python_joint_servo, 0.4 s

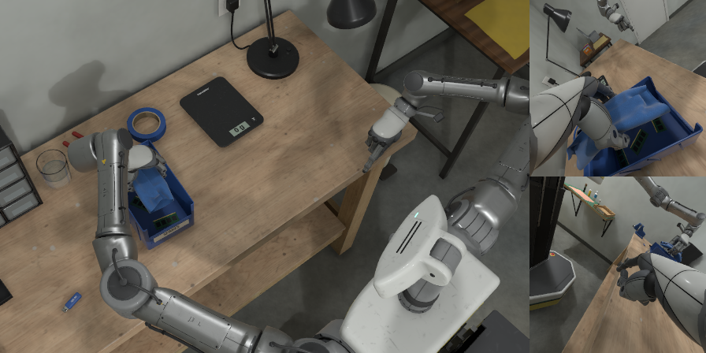R joints 24 98 -41 112 143 -58 -88, 424 -422 71, 1 17 -98, 3 98 17, 0, tips 27 86 102, 31 118 132, 5 43 71, -10 41 64. L joints 79 41 -62 63 117 -78 -63, 741 139 153, 0 0 -100, 14 99 0, 57, tips 12 -13 134, 25 -90 136, 6 -83 136, -12 -85 133. Torso joints 752. Base. Camera -20 543 1586, 34 -38 -86, -68 -73 5
right.servo_j([0.422, 1.715, -0.713, 1.951, 2.496, -1.019, -1.541])
right.gripper.move(0.000)
right.move_thumb(0.027, 0.086, 0.102)
right.move_index(0.031, 0.118, 0.132)
right.move_middle(0.005, 0.043, 0.071)
right.move_ring(-0.010, 0.041, 0.064)
left.servo_j([1.380, 0.718, -1.079, 1.099, 2.039, -1.363, -1.104])
left.gripper.move(0.057)
left.move_thumb(0.012, -0.013, 0.134)
left.move_index(0.025, -0.090, 0.136)
left.move_middle(0.006, -0.083, 0.136)
left.move_ring(-0.012, -0.085, 0.133)
torso.move(0.752)
base.move(0.000, 0.000, 0.000)

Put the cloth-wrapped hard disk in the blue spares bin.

right.servo_j([0.421, 1.716, -0.713, 1.953, 2.496, -1.018, -1.540])
right.move_thumb(0.027, 0.085, 0.102)
right.move_middle(0.006, 0.043, 0.069)
right.move_ring(-0.011, 0.041, 0.064)
left.servo_j([1.332, 0.665, -1.102, 1.059, 1.970, -1.330, -1.137])
left.gripper.move(0.043)
left.move_thumb(0.013, -0.018, 0.134)
left.move_index(0.025, -0.085, 0.136)
